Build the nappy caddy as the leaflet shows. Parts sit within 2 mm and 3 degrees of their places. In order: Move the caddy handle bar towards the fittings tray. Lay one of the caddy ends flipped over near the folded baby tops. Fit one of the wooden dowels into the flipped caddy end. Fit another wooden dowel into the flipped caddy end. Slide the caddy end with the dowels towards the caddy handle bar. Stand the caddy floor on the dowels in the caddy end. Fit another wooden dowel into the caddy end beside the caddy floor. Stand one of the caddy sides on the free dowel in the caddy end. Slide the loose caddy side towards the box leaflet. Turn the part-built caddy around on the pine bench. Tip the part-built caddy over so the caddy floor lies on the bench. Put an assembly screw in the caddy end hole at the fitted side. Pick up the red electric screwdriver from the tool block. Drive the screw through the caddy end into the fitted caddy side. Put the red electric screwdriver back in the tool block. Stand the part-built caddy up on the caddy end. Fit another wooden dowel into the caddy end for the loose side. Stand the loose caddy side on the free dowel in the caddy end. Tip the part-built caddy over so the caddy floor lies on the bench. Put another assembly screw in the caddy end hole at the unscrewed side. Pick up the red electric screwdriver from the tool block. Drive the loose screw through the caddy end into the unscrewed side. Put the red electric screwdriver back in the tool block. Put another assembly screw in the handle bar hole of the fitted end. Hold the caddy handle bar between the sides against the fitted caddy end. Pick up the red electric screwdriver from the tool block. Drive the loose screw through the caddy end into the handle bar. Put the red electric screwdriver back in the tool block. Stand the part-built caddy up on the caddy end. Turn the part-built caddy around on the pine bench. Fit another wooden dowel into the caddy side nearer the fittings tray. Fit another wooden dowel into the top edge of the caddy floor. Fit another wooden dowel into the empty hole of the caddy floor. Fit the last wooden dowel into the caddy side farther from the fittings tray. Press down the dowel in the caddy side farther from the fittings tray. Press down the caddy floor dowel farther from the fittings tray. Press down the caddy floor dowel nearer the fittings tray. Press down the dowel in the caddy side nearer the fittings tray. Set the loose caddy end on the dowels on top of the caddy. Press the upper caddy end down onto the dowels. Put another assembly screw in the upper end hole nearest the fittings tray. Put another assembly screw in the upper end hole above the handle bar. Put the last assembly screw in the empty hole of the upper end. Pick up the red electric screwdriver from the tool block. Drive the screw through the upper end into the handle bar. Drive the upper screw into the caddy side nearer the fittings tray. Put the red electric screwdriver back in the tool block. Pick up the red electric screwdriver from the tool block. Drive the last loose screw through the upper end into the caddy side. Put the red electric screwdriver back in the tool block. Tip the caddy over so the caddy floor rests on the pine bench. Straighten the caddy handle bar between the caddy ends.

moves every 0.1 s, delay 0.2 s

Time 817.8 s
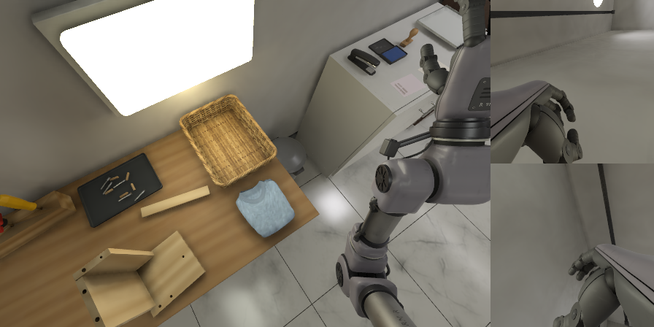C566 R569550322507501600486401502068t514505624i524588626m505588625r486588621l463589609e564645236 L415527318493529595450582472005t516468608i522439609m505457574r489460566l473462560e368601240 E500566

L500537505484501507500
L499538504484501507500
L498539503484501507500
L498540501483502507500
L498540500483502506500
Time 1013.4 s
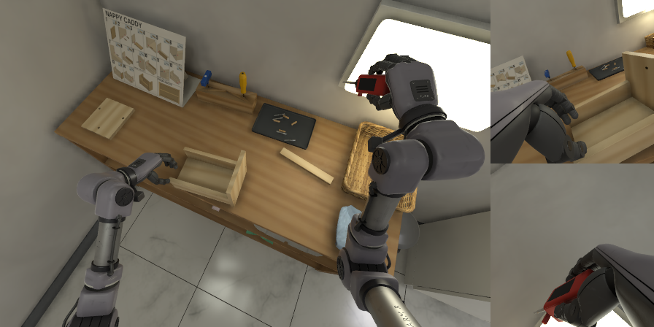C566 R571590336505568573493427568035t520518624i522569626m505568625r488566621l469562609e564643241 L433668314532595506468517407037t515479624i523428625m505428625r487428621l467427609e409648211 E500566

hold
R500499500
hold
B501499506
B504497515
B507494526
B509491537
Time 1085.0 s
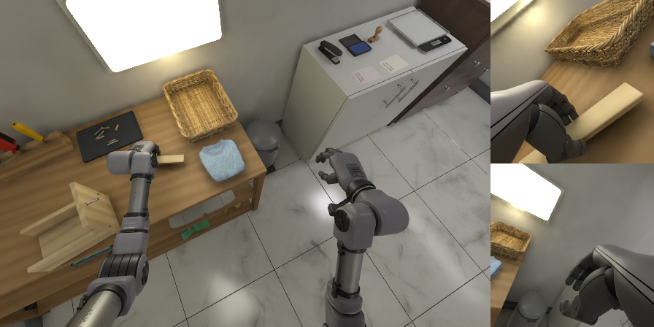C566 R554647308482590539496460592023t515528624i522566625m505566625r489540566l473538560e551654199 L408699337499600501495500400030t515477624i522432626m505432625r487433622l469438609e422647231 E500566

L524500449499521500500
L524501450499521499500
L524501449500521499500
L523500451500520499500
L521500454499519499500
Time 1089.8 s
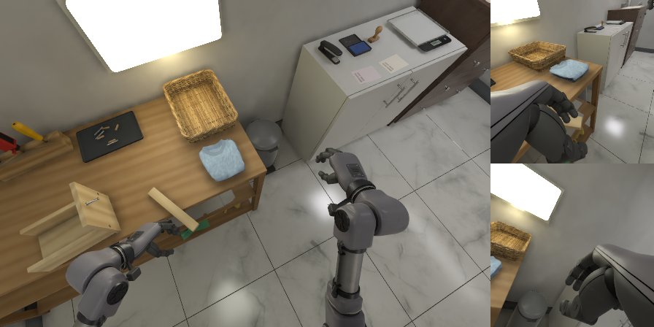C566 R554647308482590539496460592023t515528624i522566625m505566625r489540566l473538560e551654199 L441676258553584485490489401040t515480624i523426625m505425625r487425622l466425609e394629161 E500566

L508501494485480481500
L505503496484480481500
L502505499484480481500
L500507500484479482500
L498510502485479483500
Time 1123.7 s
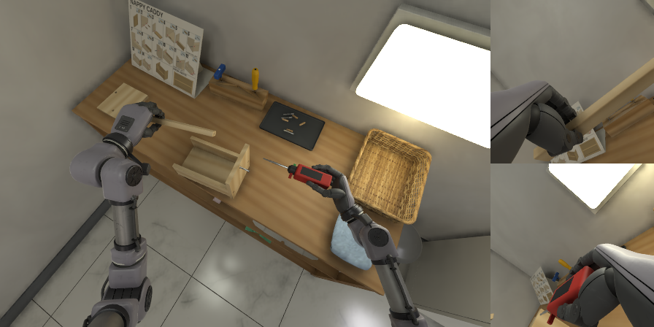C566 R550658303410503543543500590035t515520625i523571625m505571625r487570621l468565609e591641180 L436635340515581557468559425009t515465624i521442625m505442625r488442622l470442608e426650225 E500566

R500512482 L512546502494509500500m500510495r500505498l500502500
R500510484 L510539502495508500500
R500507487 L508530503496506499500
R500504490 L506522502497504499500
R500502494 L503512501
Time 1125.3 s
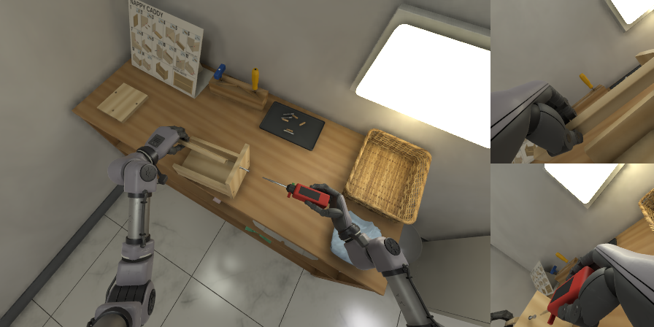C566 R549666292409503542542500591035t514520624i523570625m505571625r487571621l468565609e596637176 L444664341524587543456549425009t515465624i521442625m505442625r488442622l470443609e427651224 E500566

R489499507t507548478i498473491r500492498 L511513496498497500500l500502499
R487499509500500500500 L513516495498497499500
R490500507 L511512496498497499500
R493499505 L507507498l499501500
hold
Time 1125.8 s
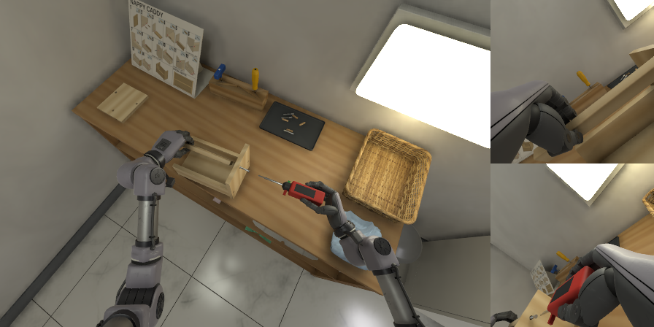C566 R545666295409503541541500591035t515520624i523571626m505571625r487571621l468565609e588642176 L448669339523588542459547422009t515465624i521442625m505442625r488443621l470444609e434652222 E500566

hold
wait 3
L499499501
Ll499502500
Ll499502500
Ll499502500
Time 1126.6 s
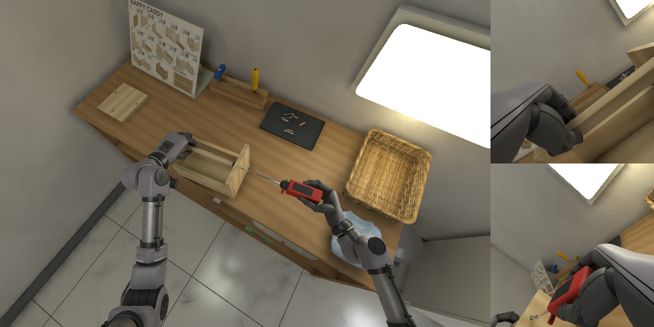C566 R544666295409503542542500591035t515520624i523571626m505571625r487571621l468565609e587642176 L448670339523588541459547422009t515465624i521442625m505442625r488443621l470443609e435652222 E500566

Ll499502499
Ll499503499
L500499499r500504499l499502499
Lr500504499l499501500
L500500499l499501500
Lr500505498l498501500
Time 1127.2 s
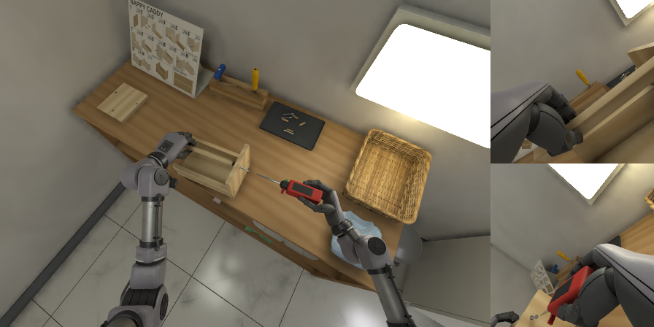C566 R544666295409503542542500591035t515520624i523571626m505571625r487571621l468565609e587642176 L448669339523588542459547422009t515465624i521442625m505442625r488443622l470444609e435652222 E500566

L502500499r500505498l499502500
L503499498r500505498l499502500
L505500498l499502499
L505500498l499503499
Ll499502499
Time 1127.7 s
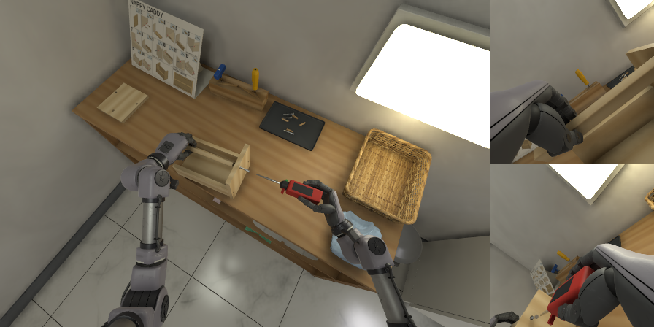C566 R544666295409503542542500591035t515520624i523571626m505571625r487571621l468565609e587642176 L449669338523588542459547422009t515465624i521442625m505442625r488443622l470444609e436652221 E500566

Ll498501500
Ll498500500
Rt508548478i498472490r500492498 Ll498501500
R500500501 Ll498501500
R496506503501499503500 Ll498501500
R493511505503498507500 Ll498501500
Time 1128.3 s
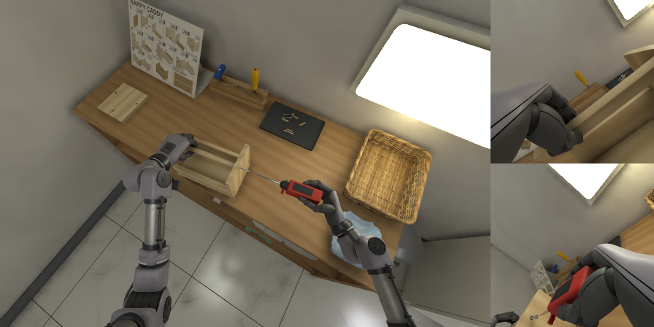C566 R544666295409503542542500591035t516520625i523571626m505571625r487570621l468565609e586642176 L450670337523588541459547422009t515465624i521442625m505442625r488443621l470443609e437652221 E500566

R491512506504498508500 L500499501l498502500
R494509506503499507500 Ll498502500
R496505503 Ll498502499
Ll498502499
Ll498502500
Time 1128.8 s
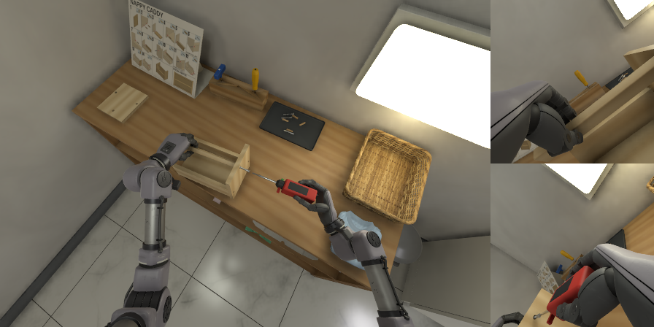C566 R541671298409492540540501592035t517520625i523571626m505570625r487570621l468565609e582646182 L450669337523588542459547422009t515465624i521442625m505442625r488443621l470444609e437652221 E500566

Ll498500500
Rt505548478r500493498 Ll498501500
Ll498502500
Ll498501500
R499499501 Ll498502500
R497498502 Ll498502499
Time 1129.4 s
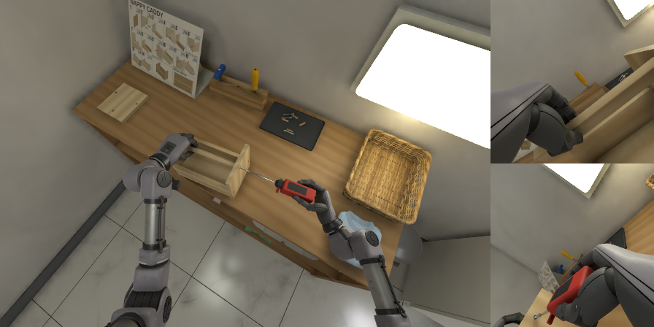C566 R541671298409492540540501592035t516520625i523571626m505570625r487570621l468565609e582646182 L450669337523588541459547422009t515465624i521442625m505442625r488443621l470444609e437652221 E500566

R496498502 Lm500509496l498502499
R496498502 Ll498502500
Ll497500500
R499499501 Ll497500500
Ll497502500
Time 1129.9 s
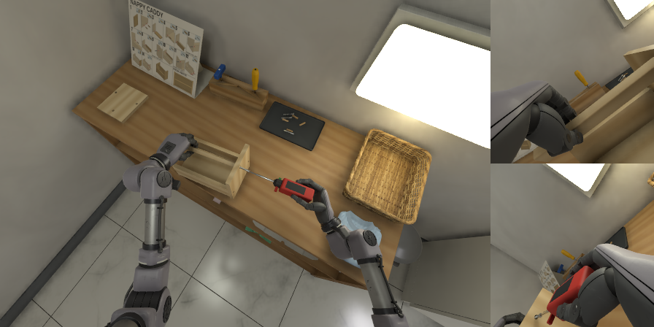C566 R539671298409492540540501592035t516520625i523571626m505570625r487570621l468565609e580647182 L450669337523588541459547422009t515465624i521442625m505442625r488443621l470444609e437652221 E500566

Ll497501500
Rt504548478r500493498 Ll497501500
Ll497502499
R499500501 Lr500504498l497502500
R498500501 Ll497501500
R498499501 Ll497500500
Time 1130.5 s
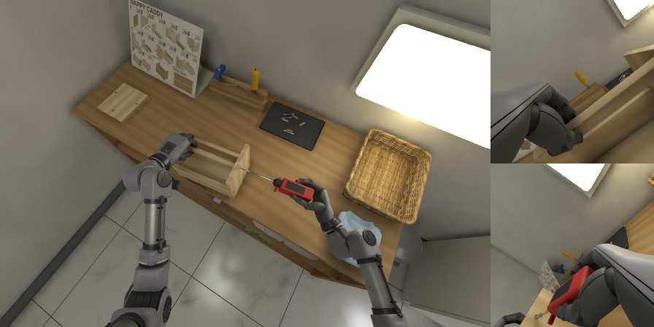C566 R539671299408492540540501592035t515520624i523570626m505571625r487571621l468565609e580647182 L450669337523588541459547422009t515465624i521442625m505442625r488443621l470443609e437652221 E500566

R498499501 Lr500504499l497502500
R498500501 Lr500504499l497501500
R498501501 Lr500504499l497501500
R498501501 Lr500505498l497502499
R498500501 Lr500505498l497502499
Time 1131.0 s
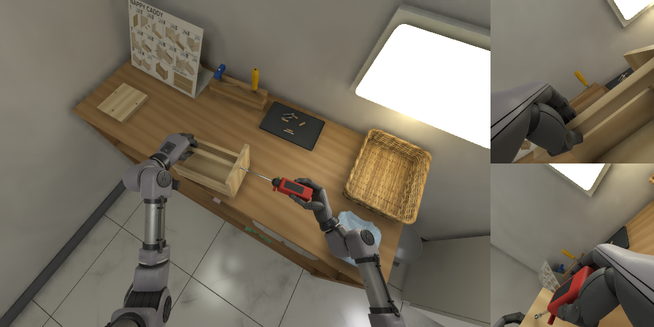C566 R538671299408492539540501592035t515520624i523570626m505571625r487571621l468565609e579647182 L450669337523588541459547422009t515465624i521442625m505442625r488442622l470443609e437652221 E500566

R498499500 Lr500505498l497501500
R498499501 Ll497500500
R499500502 Ll497500500
R499499503 Ll497501500
R498499501
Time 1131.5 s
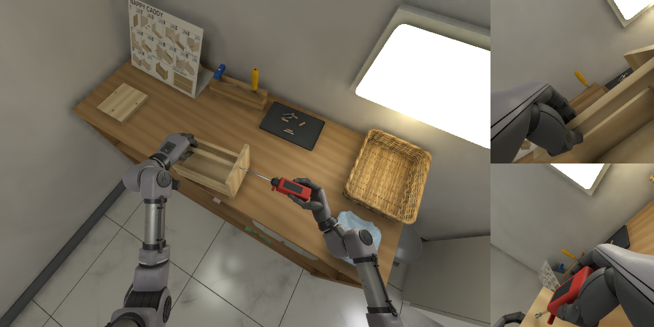C566 R537671299409492540540501592035t515520624i523570626m505571626r487571621l468565609e578648183 L450669337523588541459547422009t515465624i521442625m505442625r488442621l470443609e437652221 E500566

hold
hold
hold
hold
R497499501
R496499502
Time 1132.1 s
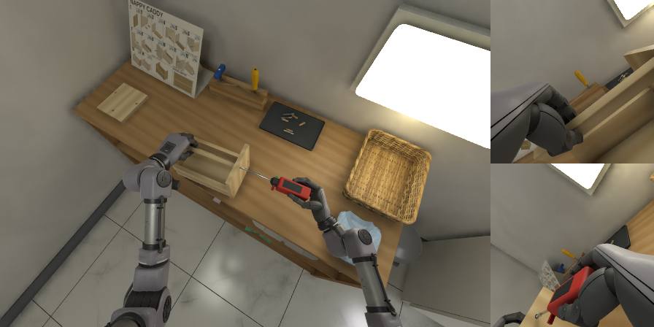C566 R537671299409492540540501592035t515520624i523570626m505571626r487571621l468565609e577648182 L450669337523588541459547422009t515465624i521442625m505442625r488442621l470443609e437652221 E500566

R495499503
R495499503
R495499502t507548478r500493498
hold
R495496501500500499500
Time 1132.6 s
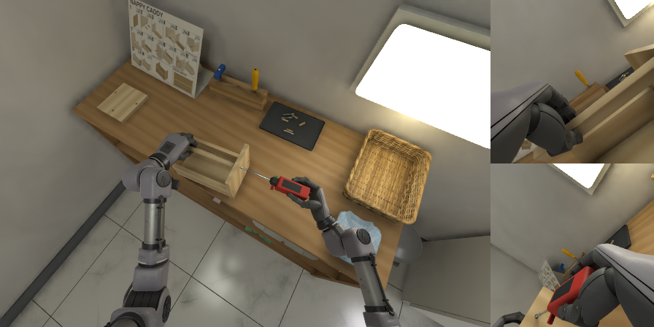C566 R536671300409492540540501592035t513520624i523570626m505571626r487571621l468565609e576648183 L450669338522588542459547422009t515465624i521442625m505441625r488442622l470442609e437652221 E500566

R495493501499500498500
R495492501499501497500
R495492501498501497500t511549478i498474491r500492498
R495491501498501497500
R495491501498501498500
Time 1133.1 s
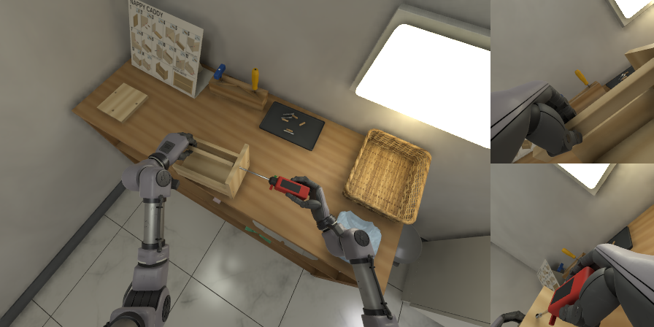C566 R535669300409497540540500591035t512520624i522570626m505571626r487572621l468565609e575648180 L449669338522588541459547422009t514465624i521441625m505441625r488442622l469441609e437652221 E500566

R495495502
R495497502i498474490r500493498
Lt509457476m500510495r500505498l500503499
R495499502
Rt511549477r500494499
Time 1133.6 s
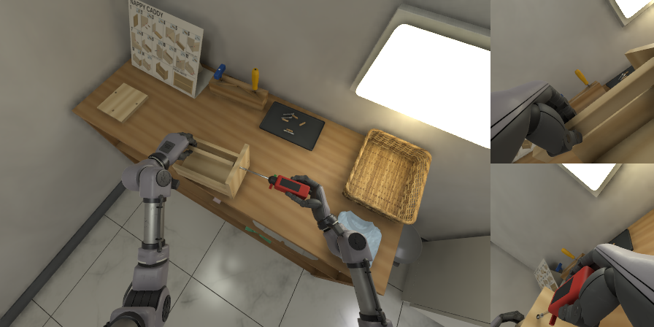C566 R535666300409499541541500591035t513520624i522570625m505571625r487571621l468565609e572648179 L449669338522589541459547422009t514465624i521441625m505441625r488441622l469441609e437652221 E500566

hold
hold
hold
hold
hold
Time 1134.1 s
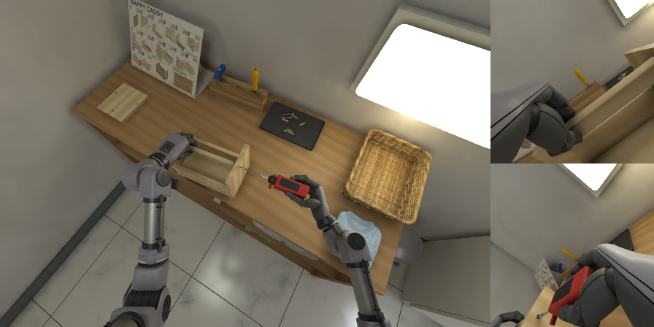C566 R534666300409500541541500591035t513520624i522569625m505571625r487572621l468565609e571649179 L449669338522589541459546421009t515464624i521441626m505441625r488441622l469440609e437652221 E500566

hold
Rt513549477r499493499
hold
Rt514549477m500483494r499493498
R498500501r499493498
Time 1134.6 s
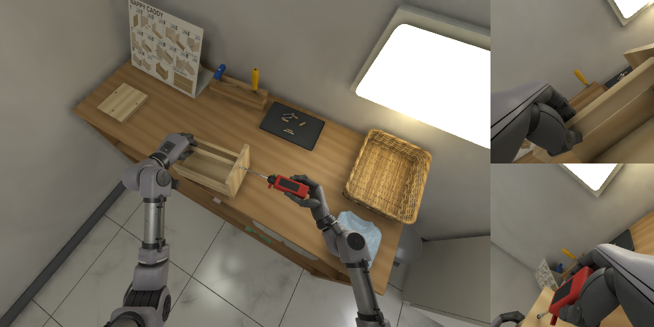C566 R534666300409499541541499591035t512520624i522569625m505571625r487572621l468565609e571649179 L450670337522589540459546421009t515464624i522441626m505441626r488441622l469440609e437652221 E500566

Rr499493498 Lt508459477m500512494r500507497l501504499
Rr499494499
Rt514550477r499494499
Rr499494499
Rr499494499
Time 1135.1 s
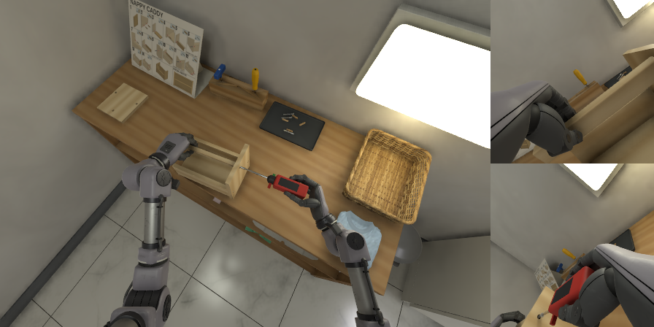C566 R534666300409499541541499591035t513520624i522569625m505571625r487572621l468565609e571649179 L450670337522589540458546421009t516464624i522440626m505441626r488441622l469439609e437652221 E500566

Rr499494499
Rr499494499
Rr499494499
Rr499494499
Rr499494499
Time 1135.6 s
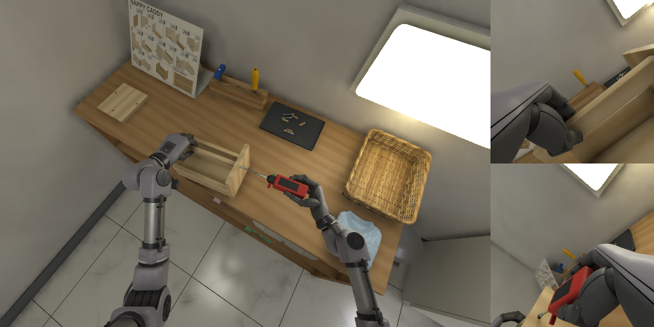C566 R533666300409499541541499591035t514520624i522569625m505571625r487571621l468565609e571649179 L450670337522589540458545421009t516464624i522440626m505441626r488441622l469439609e437652221 E500566

Rr499494499 Lt506459477r500507497l502505499
Rr499494499 Lr500507497l502505499
Rr499494499 Lr500507497l503505499
Rr499493499 Lr500507497l503505499
Rr499493499 Lr500507497l503505499
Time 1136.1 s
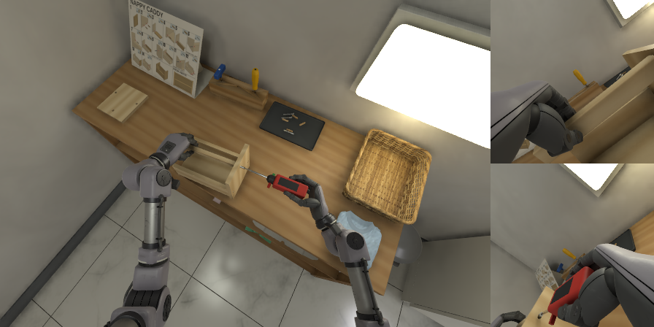C566 R533666300409499541541499591035t514520624i522569625m505571625r487571621l468565609e570649179 L450670337522589540458545421009t516464624i522440626m505440626r488440622l469438609e437652221 E500566

Rt514550476r499493498 Lr500507497l503506499
Rr499493498 Lm500512493r500507497l503506498
Rr499493498 Lr500507497l504506498
Rr499494499 Lr500507497l504506498
Rr499494499 Lr500507497l504505499
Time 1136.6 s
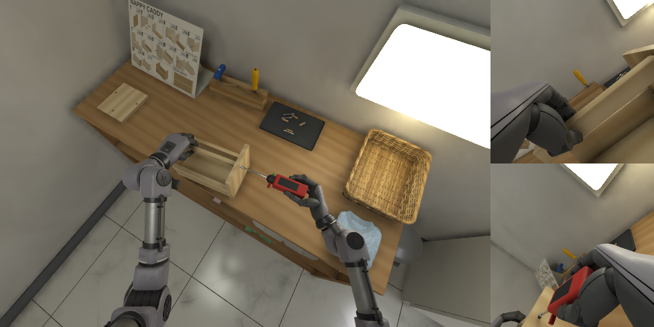C566 R533666300409499541541499591035t516520625i522570625m505571625r487571621l468565609e570649179 L450670337522589540458546421009t516464624i522440626m505440626r488440622l469438609e437652221 E500566

Rr499494499 Lr500507497l504505499
Rr499494499 Lr500507497l504505499
R501501500497499501500r499494499 Lr500507497l504506498
Rr499494499 Lr500507497l504506498
Rt511549477i498473490r499494499 Lr500507497l504506498
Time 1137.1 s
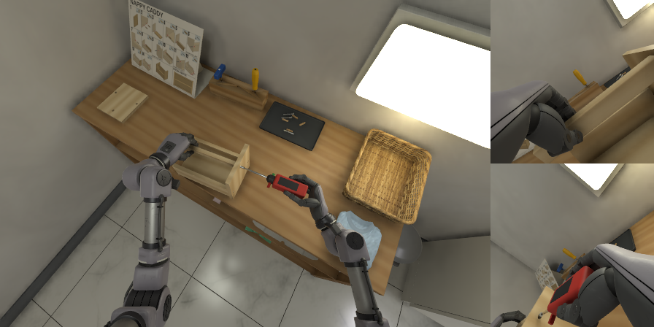C566 R533666300409499541541499591035t517520625i523570625m505571625r487570621l468565609e570649179 L450670337522589540458546421009t516464624i522440626m505440626r488440622l469438610e437652221 E500566

R500500500498500501500r499494499 Lr500506498l504505499
Rt509549477r499494499 Lr500506498l504504499
Rt508549477r499494499 Lr500506498l504504499
Lr500507497l505505499
Lt506459477r500507497l505505499
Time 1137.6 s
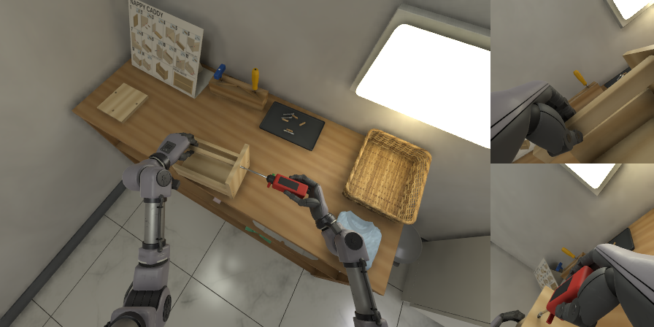C566 R533667301409500541541501591035t518520625i523570625m505570625r487569621l468565609e569649179 L450670337522589540458546422009t516464624i522440626m505441625r488441622l469439609e437652221 E500566

Lr500507497l505505499
R499500500 Lr500506498l505505498
R497500501 Lr500506498l505506498
R495500502 Lr500506498l505505498
R495500503 Lt506459477r500506498l505504499
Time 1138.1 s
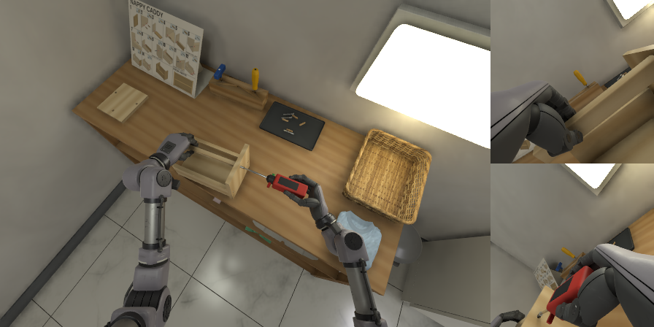C566 R533667301409500541541501591035t518520625i523570625m505570625r487569621l468565609e569649179 L450670337522589541458546422009t515464624i522441626m505441625r488441622l469439609e437652221 E500566

R496500503t507549477r499494498 Lr500506498l505504499
R496499502 Lr500506497l505504499
Lr500507497l506505498
Rr499495499 Lr500506497l506505498
R496500502 Lr500506498l506505498
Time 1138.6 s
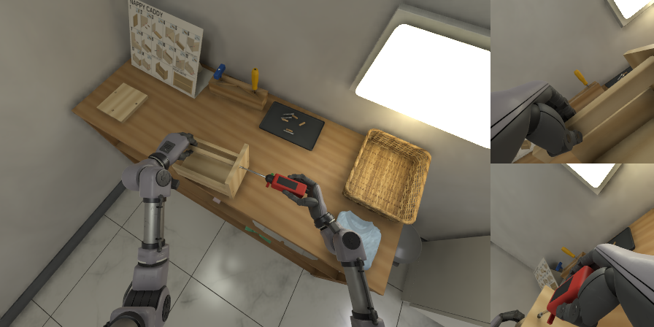C566 R532667301409500541541501591035t517520624i523570625m505570625r487570621l468565609e568650179 L450669338522589541459546422009t515464624i522441626m505441625r488441622l469439609e437652221 E500566

R495500502 Lr500506498l506504499
Lr500506498l506504499
Lr500506498l506505499
Ri498475491r499493498 Lr500507497l506506498
Rr499492498 Lr500507497l507506498
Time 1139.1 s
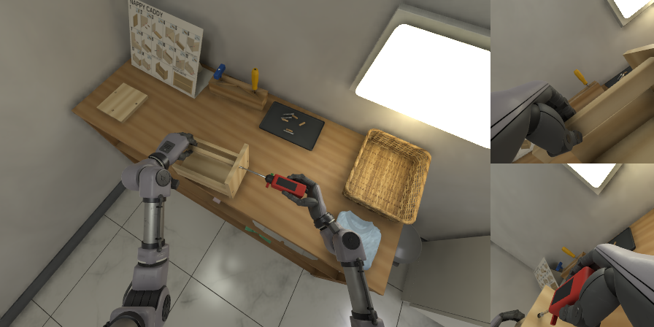C566 R532667301409500541541500591035t511520624i522569625m505571625r487572621l468565609e567650179 L450669338522589540458546421009t515464624i522440626m505440625r488440622l469438610e436652222 E500566

Rt515550477r499492498 Lr500507497l507507498
Rr499493499 Lr500506498l507506498
Rt516550477r499493499 Lr500506498l507506498
Rr499493499 Lr500506498l507506498
Rr499493498 Lr500507497l507506498
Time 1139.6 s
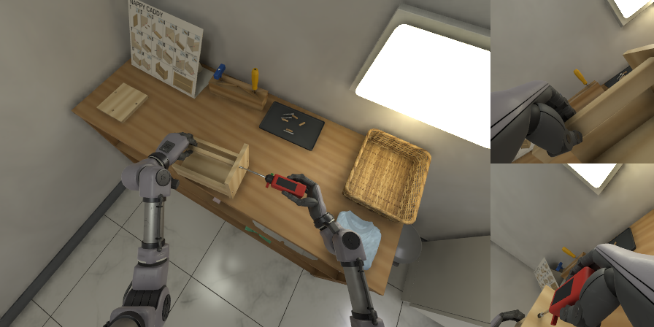C566 R532667301409500541541500591035t511520624i522569625m505571625r487573621l468565609e568650179 L450669338522589540458545421009t515464624i522440626m505440625r488440622l469438609e436652222 E500566

Rt516550477r499493498 Lr500507497l507506498
Rr499493499 Lr500507497l507506498
Rr499494499 Lr500506497l507506498
Rt516550476r499494499 Lr500506498l507506498
Rr499493499 Lr500506498l507506498
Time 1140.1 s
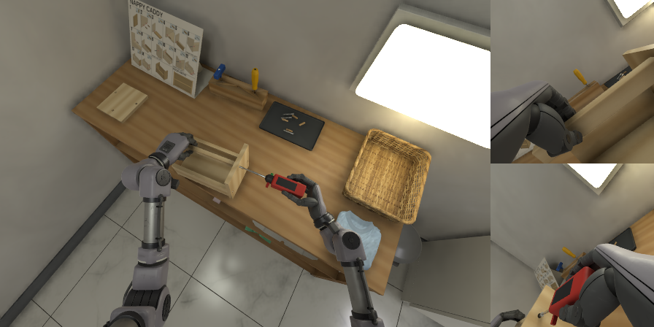C566 R532666301409500541541500591035t512520624i522569625m505571625r487572621l468565609e567650179 L450670337522589540458545421009t515464624i522440626m505440625r488440622l469438609e437652222 E500566

Rr499493499 Lr500506498l508506498
Rt516550476r499493499 Lr500507497l508506498
Rr499493499 Lr500507497l508506498
Rr499493499 Lr500507497l508506498
Rr499494499 Lr500506498l508506498
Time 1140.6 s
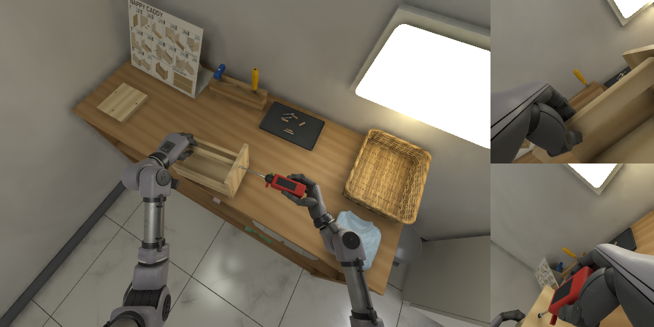C566 R532666301409500541541500591035t514520624i522569625m505571625r487572621l468565609e567650179 L450670337522589540458545421009t515464624i522440626m505440625r488440622l469438609e437652222 E500566

Rt515550476r499494499 Lr500506498l508505498
Rt512549477r499494499 Lt507458477r500506498l508505498
Ri498473490r499495499 Lr500506497l508505498
Rt508549477r499496499 Lr500507497l508504498
Rt507549477r499496499 Lr500506497l508504499
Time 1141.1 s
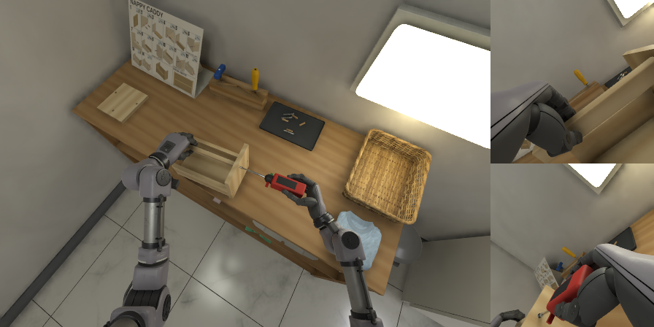C566 R532667301409500541541500591035t520520624i523570625m505570625r487568621l468565609e567650179 L450669338522589540458546421009t515464624i522441626m505441625r488440622l469438609e437652221 E500566

Rm500485495r499496499 L502500499r499506498l508504499
R497499500t507549477r499496499 L502500498r499506498l508504499
Rr499496499 Lr499506498l509505498
Rt507549478r499496499 Lm500512494r499506498l509505498
Rr499496499 Lr499506498l509505498
Rt507549478r499496499 Lr499506498l509504499
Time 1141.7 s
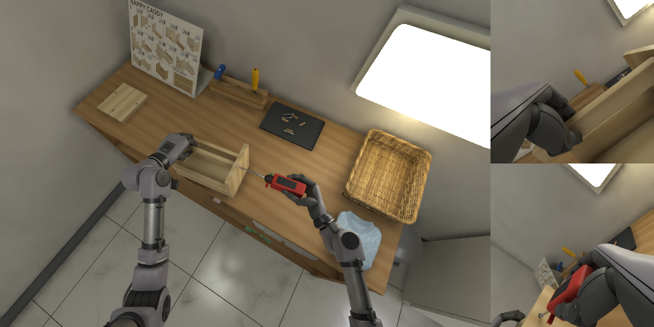C566 R532666301409500541541501591035t519520624i523570625m505570625r487569621l468565609e567650179 L450669337522589541459546422009t515465624i522441626m505441625r488440622l469438609e436652221 E500566

Rr499495499 Lt508458477r499506498l509504499
Rt507549478r499495499 Lr499506498l509504499
Rr499495499 Lr499506498l509505498
R497500501r499495499 Lr499506498l509505498
R496500502r499495499 Lr499506498l510505498
